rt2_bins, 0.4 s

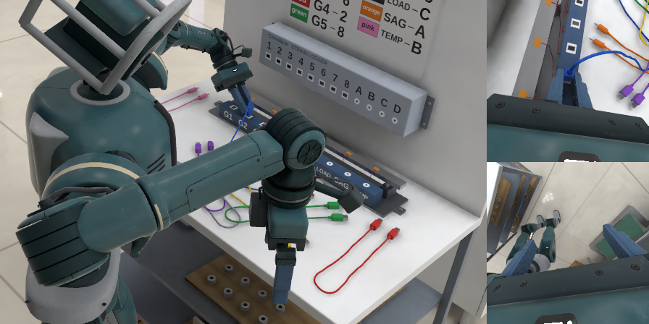R 311 -367 411, 0 0 -100, 0 -100 0, 110. L 354 652 71, 48 -53 -70, -74 -67 1, 15. Base. Camera 171 -1109 1090, 9 82 -56, 100 -5 8

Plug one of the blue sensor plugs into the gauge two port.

0 128 128 128 128 128 128 0 129 128 125 128 128 128 255 128 128 128
